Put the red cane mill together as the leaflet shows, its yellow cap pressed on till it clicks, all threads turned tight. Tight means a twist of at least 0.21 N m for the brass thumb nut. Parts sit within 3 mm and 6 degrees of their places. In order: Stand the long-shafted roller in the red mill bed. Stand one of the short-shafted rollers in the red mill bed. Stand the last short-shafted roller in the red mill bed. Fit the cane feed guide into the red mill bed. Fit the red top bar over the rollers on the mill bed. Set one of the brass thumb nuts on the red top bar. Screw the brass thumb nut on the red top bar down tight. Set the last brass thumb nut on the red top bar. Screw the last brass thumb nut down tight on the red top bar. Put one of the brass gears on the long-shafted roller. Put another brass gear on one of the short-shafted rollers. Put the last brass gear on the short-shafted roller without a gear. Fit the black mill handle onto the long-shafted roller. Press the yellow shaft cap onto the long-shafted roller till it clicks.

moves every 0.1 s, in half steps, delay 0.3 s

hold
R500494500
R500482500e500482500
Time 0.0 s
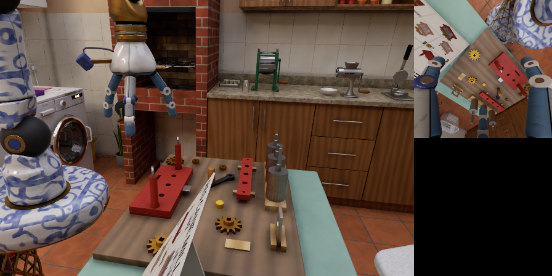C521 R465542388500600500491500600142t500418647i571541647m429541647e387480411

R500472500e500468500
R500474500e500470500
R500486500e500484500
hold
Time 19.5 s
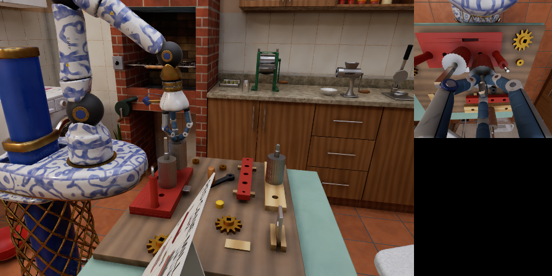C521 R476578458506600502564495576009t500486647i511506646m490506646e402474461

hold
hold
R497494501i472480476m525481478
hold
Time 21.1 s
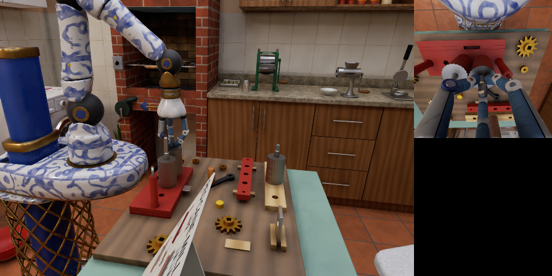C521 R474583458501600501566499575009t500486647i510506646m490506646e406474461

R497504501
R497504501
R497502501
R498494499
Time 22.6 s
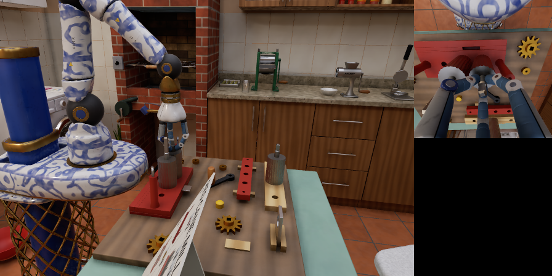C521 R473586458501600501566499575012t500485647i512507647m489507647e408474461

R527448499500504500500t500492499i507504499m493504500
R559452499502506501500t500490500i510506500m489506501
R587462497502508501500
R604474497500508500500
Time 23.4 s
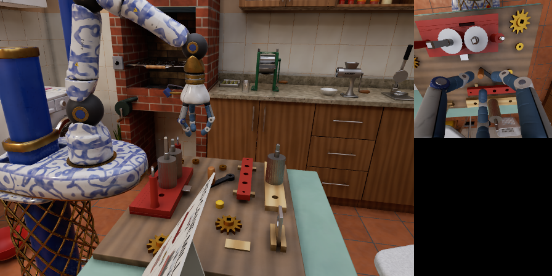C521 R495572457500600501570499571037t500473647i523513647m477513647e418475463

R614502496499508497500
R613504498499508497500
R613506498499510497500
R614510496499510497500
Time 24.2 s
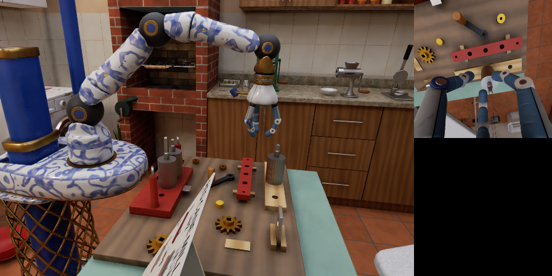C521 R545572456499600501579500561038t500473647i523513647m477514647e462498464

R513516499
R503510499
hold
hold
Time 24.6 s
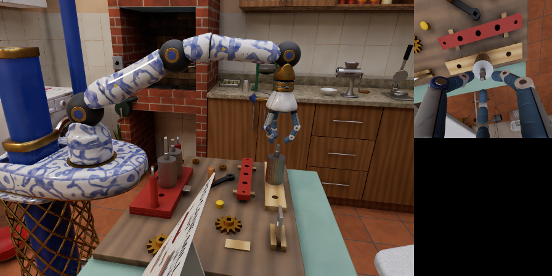C521 R558577456499600500581500558038t500473647i523513647m477514647e476516462

hold
R498514499t500505500i496498500m505497500
R499532497
R498542499t500505500i496498500
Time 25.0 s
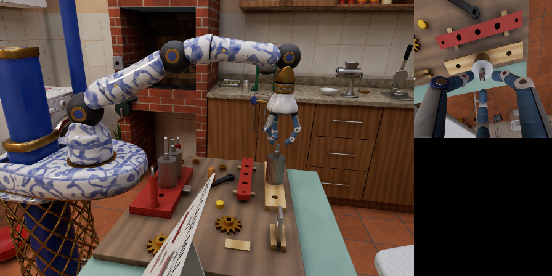C521 R558578456500600500581500558038t500473647i523513647m477514647e477517462

R498542499500502500500t500505500i496497500m505497500
R498530499t500505500i496497500m505497500
R497516501t500505500i496497500m505497500
R497506501t500505500i495498500m505497500
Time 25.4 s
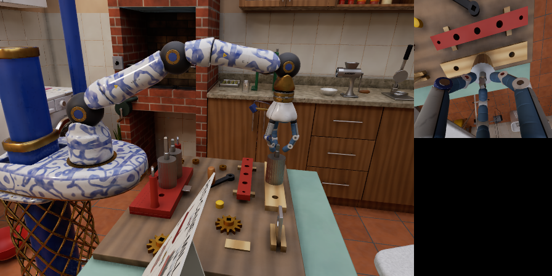C521 R558585455500600500581500558028t500478647i520511647m481511647e477517462

Rt500505500i495498500m505497500
Rt500505500i495498500m505497500
Rt500500499i495497500m501499500
Rt500506497i494497497m507496496
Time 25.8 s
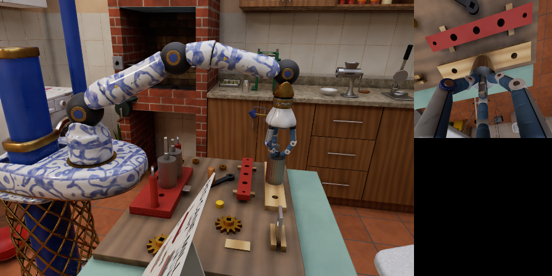C521 R558589455500600500582500558016t500484647i515508647m487508647e477518463

Rt500516492i483490489m518489488
Rt500521489i478488484m524487483
Rt500521489i478487484m524487483
Rt500523487i475485481m526485480
Rt500525485i473484478m528483477
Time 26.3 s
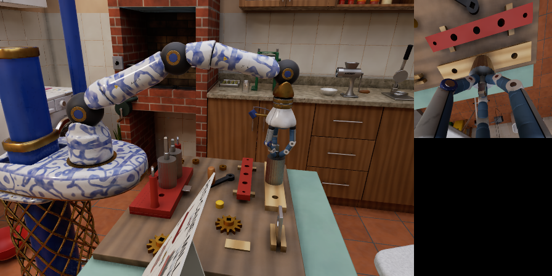C521 R558589455500600500582500557011t500485647i511506647m489506647e477518463

R499494502t500526484i472483477m529483476
R499476502
R496458499t500525484
R473452486500498500500
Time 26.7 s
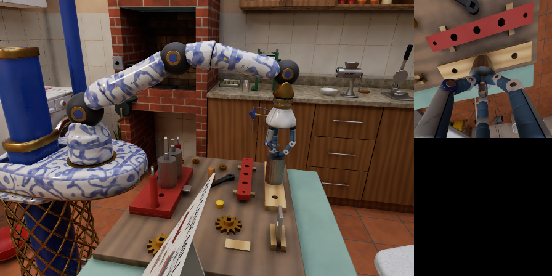C521 R558589455500600500582500557009t500486647i511507646m490506646e477518463

R449454472500494500500
R420462457500492500500e437414496
R398472447500492500500e421408494
R388478445500490500500
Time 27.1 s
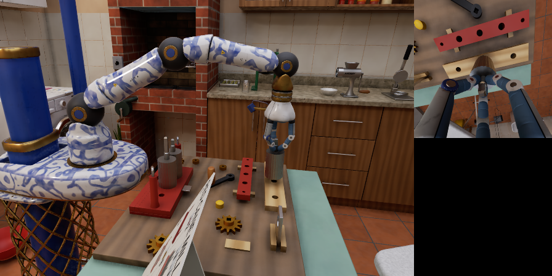C521 R555583454500600500581500559009t500487646i511507646m490506646e475515462

R385480445499490502500
R385484448499490502500
R383486451501490503500
R382486453501492503500
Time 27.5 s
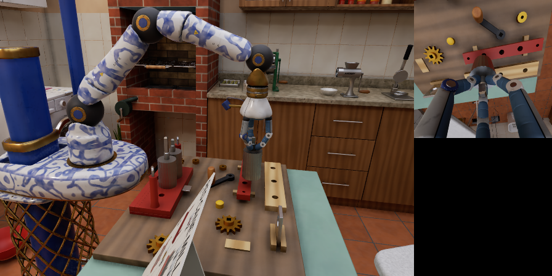C521 R533578442501600501577499564009t500487646i511507646m490506646e459495460

R381488457499490502500
R380492463499490502500i472481476m529482476
R378494469501490503500
R377496478501490503500
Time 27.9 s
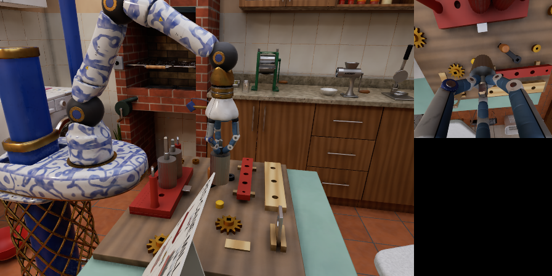C521 R508577431500600501572499569009t500487646i511507646m490506646e440483457

R380500488499492502500
R400504501499494502500
R427506511501494503500
R463508508
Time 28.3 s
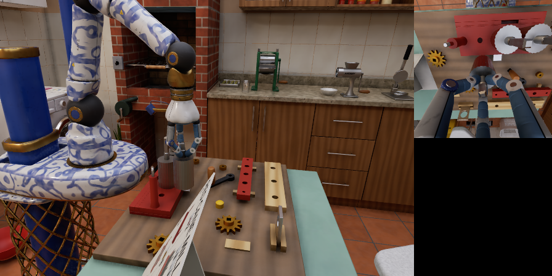C521 R482577425501600500566499575009t500487646i511507646m490506646e420476457

R489508502
R498504499
R500500500
hold
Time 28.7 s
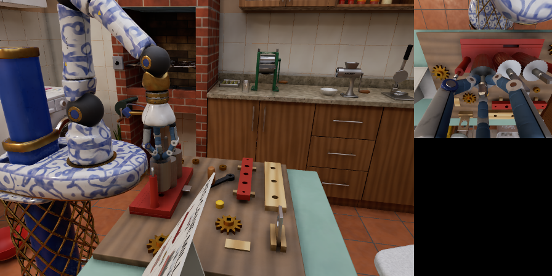C521 R469580427500600500564500577009t500487646i511507646m490506646e408474459

hold
hold
hold
hold
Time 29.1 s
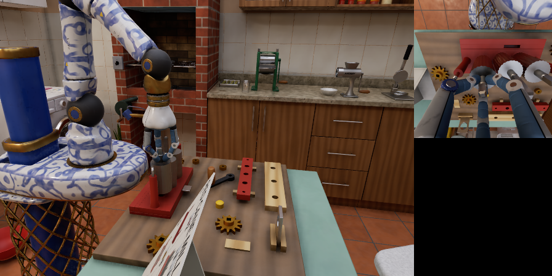C521 R469581427499600500564500577009t500487646i511507646m490506646e409474459

R496496499500498500500
R493500503498496499500
R492500504498496499500
R493498503
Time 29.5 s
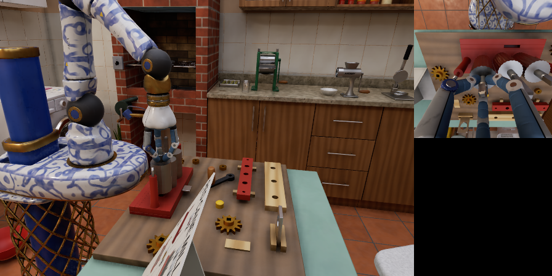C521 R469581427499600500564500577009t500487646i511507646m490506646e409474459

R497500501500498500500
R498502499
R497504501
R496506499
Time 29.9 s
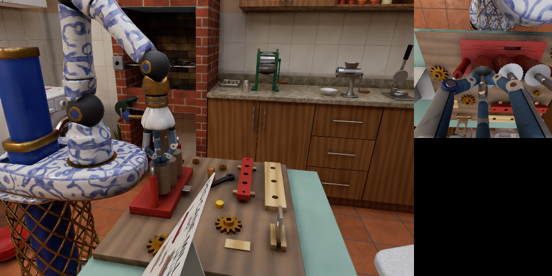C521 R468583427500600500562500579009t500487646i511507646m490506646e408474459

R497506501
R497504501i473480476
R497504501
R497504501
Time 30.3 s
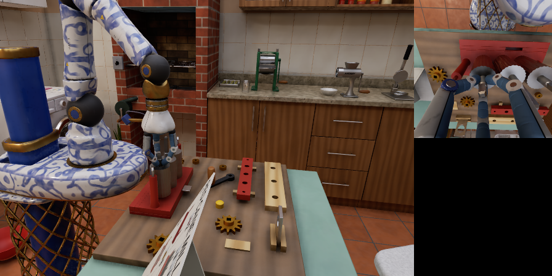C521 R468585427500600500562500579009t500487646i511507646m490506646e410475459

R497502501
Rm528482477
hold
R497494501
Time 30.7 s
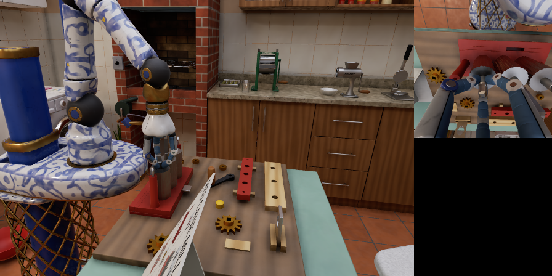C521 R468587427500600500562500579009t500487646i511506646m490506646e411475458

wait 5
R499498502t500515492i483488488m517489489
Rt500501499i498499499m502499499
R499494502t500499500i501500500m499500500
R497488501t500499500i501501500m499501500
R497470501t500499499i501501499m499501499
R500454500t500499499i502501499m498501499
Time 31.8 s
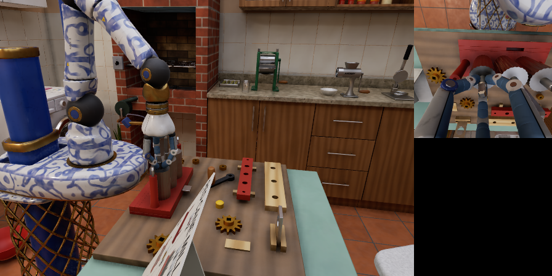C521 R468587427500600500562500579010t500485647i511507646m489506647e411475458

R509454494t500493500i507504500m492505500
R525466485t500490500i509505501m490506501
R556482471500502500500t500493500
R586492457498502499500m495503500
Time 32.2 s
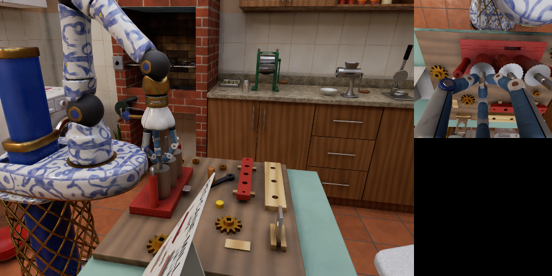C521 R469581427500600500561500579015t500483646i513508646m488507646e408474459

R603502449498502496500i502501500
R608506446
R609508444498502496500
R609510444498502496500
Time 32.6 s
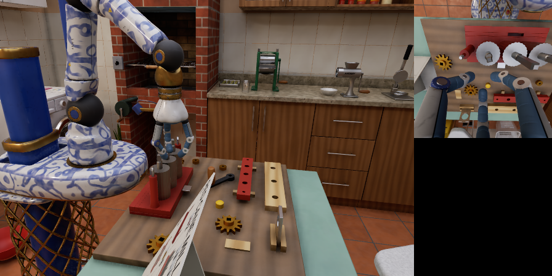C521 R481576421500600499562501578034t500474646i521512647m478512647e418476457

R608512446497502493500
R611514445
R611516445
R609520444496502495500
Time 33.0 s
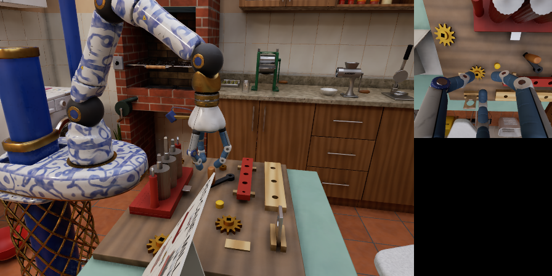C521 R505578409501600499563500577036t500474646i522513647m477513647e440484450

R606522449497502493500
R598524453497502493500
R568528464
R535528481
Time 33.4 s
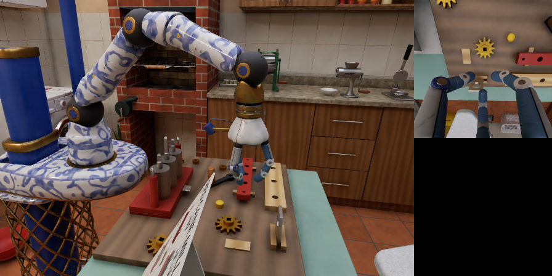C521 R529581397503600498564500577036t500474646i522513647m477513647e460500441

R515518493
R504510498
hold
R498500499
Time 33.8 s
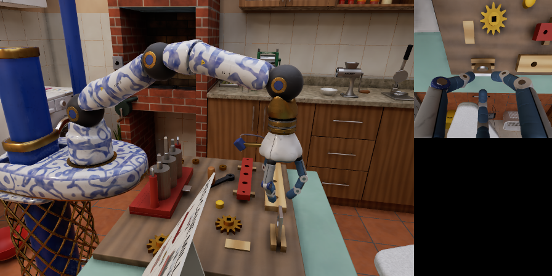C521 R545587390505600497565499576036t500474646i522513647m477513647e471519433

hold
hold
R498514499t500503500i497498500m503499500
R499530497500498500500t500505500i495497500m504498500
R501538498m504498500
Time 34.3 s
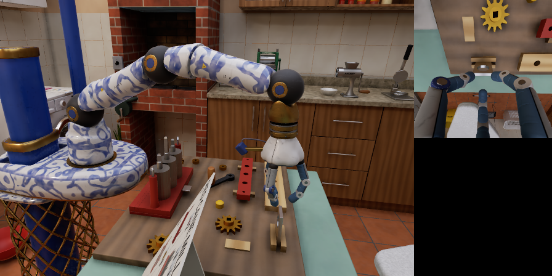C521 R546589389506600497565499576036t500474646i522513647m477513647e471520432

R500538500t500505500i495497500m504497500
R498526499t500505500i495497500m504497500
R498514499t500505500i495497500m504497500
R497506501t500505500i495497500m505497500
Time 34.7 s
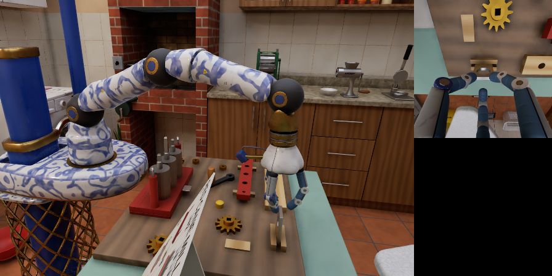C521 R546594389505600497564499577028t500479646i519511647m480511647e472522432

Rt500505500i495497500m505498500
Rt500505500i495497500m505498500
Rt500505500i494497499m501500499
Rt500499500i494497499
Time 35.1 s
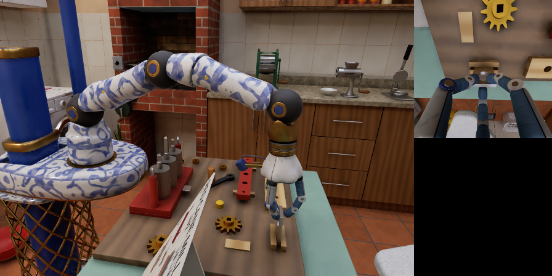C521 R546599389505600497564499577016t500484647i513507647m485508647e473523432

Ri494497499
Rt500504498i495498497m506496497
Rt500510496i490495493m513493494
Rt500514493i485493489m518490490
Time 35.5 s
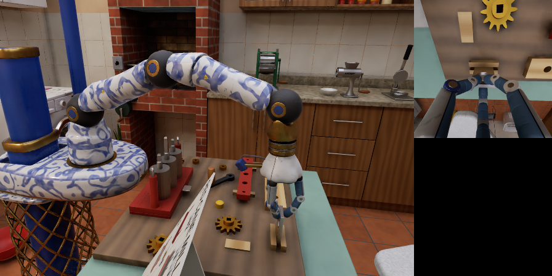C521 R546599389505600497564499577009t500489647i509504647m486508647e473522432

Rt500512494i485493490m518490490
hold
hold
R497466501
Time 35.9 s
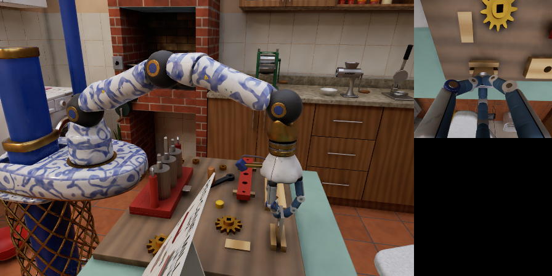C521 R546599389505600497564499577004t500491645i506502645m487507646e473522432

R494432501
R482410502
R469404506
R465418508
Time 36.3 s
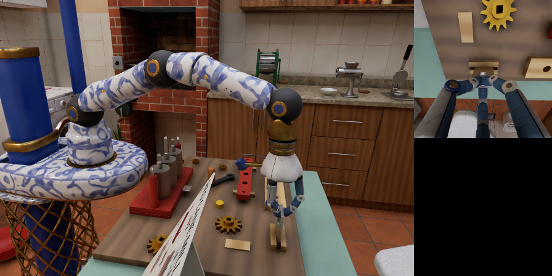C521 R546596389506600497564499577003t500492645i506502645m487507646e472522432

R468442507
R481470504
hold
hold
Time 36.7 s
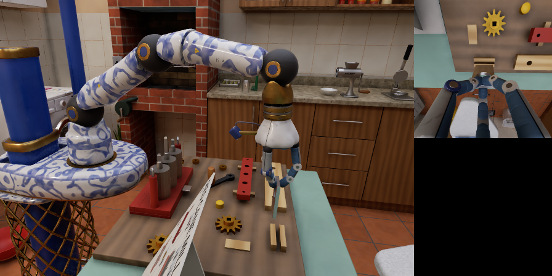C521 R541577390506600496564499577003t500492645i506502645m487507646e467512434

hold
hold
B496501500
R497498501 B483503500
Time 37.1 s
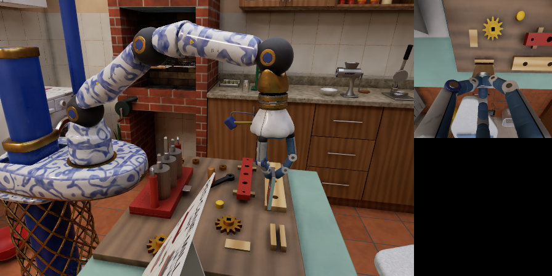C521 R539574390506600497564499577003t500492645i506502645m487507646e465509434

B469506500
Ri485494491m518489490 B460509499
B462509498
B474507498
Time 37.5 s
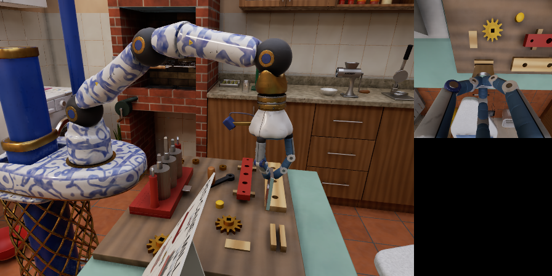C521 R537574391505600497564499577003t500492645i506502645m487507646e462509435

B489504499
hold
hold
hold
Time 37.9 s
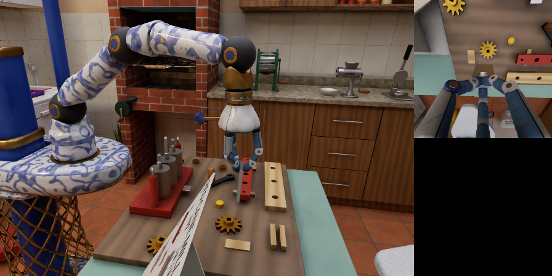C521 R520573397506600496564499577003t500492645i506502645m487507647e448509441

hold
hold
R499496502
R490474508
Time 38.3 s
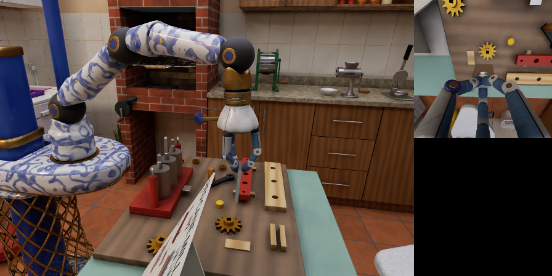C521 R521573397506600497564499577003t500492645i506502645m487507647e447509441

R478450519499500497500
R455434537501500496500
R434430554501500496500i485495491m518489488
R421434565501500496500
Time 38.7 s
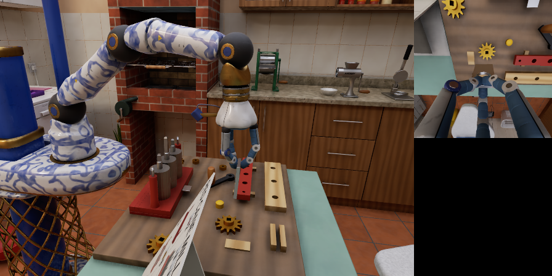C521 R519570399506600497564499577003t500492645i506502646m487507647e446507442

R415442570502502497500
R411452572502502497500
R411458572502500497500
R409464576502500497500
